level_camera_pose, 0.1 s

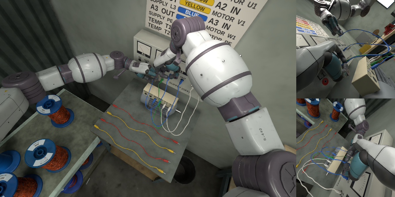R 142 517 444, 43 90 -8, -78 41 48, 0, tips 24 44 133, 27 70 135, 9 55 83. L 96 653 537, 77 62 -15, -55 77 33, 0, tips 27 -47 132, 28 -68 134, 9 -54 80. Base. Camera 879, 7 85 53, 100 -8 0
R536629361543590492422541548000t500500500i500500500m500500500 L524663384577562485445577533000t500500500i500500500m500500500 B500500500

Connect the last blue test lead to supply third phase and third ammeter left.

R535629361543590492422541548000t500502499i500497498 L526663387577562485445577532000t500485493i503513493m500498498
